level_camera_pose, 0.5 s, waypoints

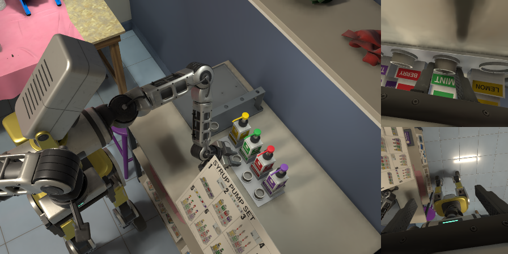R -191 716 233, 0 100 0, -79 0 -62, 110. L 240 1270 653, 75 64 19, -24 0 97, 39. Base. Camera 1302, 3 84 54, 100 -4 0
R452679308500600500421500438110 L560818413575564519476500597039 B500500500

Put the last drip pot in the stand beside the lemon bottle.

L558816413575564519476500597054
